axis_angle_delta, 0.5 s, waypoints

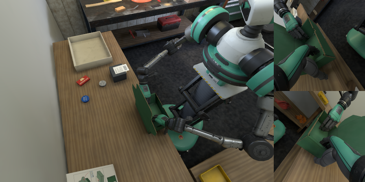R 425 -123 31, 19 3 -98, 5 100 4, 44, tips 15 22 124, 21 82 126, 4 80 125, -13 76 122, -28 72 109. L 403 88 23, 15 11 -98, -3 99 11, 90, tips 15 5 124, 21 -100 125, 4 -99 125, -13 -100 121, -28 -100 105. Base. Camera 686 294 867, -24 -51 -83, -92 40 3

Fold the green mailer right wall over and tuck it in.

right position: 1.0 -0.1 -1.0; rotation: 0.78 0.61 -0.11 1.6; gripper: 3.6; thumb: 0.0 0.7 0.0; index: 0.0 0.0 0.0; middle: 0.0 0.0 0.0; ring: 0.1 0.0 0.0; little: 0.0 -0.1 0.0
left position: -0.2 1.3 -2.0; rotation: 0.99 0.12 -0.01 4.8; gripper: 7.4; thumb: 0.0 0.0 0.0; index: 0.2 3.2 0.1; middle: 0.0 0.0 0.0; ring: 0.0 0.0 0.0; little: 0.0 0.0 0.0
base: 0.0 0.0 0.0
